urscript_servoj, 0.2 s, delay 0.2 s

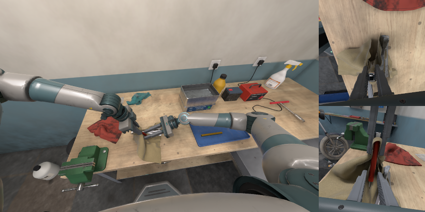R joints 50 43 -87 109 114 -25 -67, 454 27 957, -6 91 -40, 100 7 0, 29. L joints 96 34 -117 129 -104 51 10, 451 62 1019, 1 -31 -95, 100 5 -1, 19. Torso joints 854. Base. Head -8 48. Camera 134 -11 1577, 66 -9 -75, -14 -99 0
servoj([0.8771, 0.7425, -1.5233, 1.9099, 1.9834, -0.4340, -1.1766]) # right
rq_move(198) # right
servoj([1.6815, 0.5933, -2.0409, 2.2453, -1.8180, 0.8829, 0.1781]) # left
rq_move(218) # left
set_torso([0.854])
set_base([0.000, 0.000, 0.0000])
set_head([-0.1401, 0.8391])

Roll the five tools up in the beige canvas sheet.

servoj([0.8679, 0.8044, -1.4774, 1.9393, 2.0222, -0.4820, -1.2064]) # right
servoj([1.6830, 0.5940, -2.0406, 2.2462, -1.8156, 0.8834, 0.1772]) # left
rq_move(225) # left
set_base([0.000, 0.000, 0.0001])
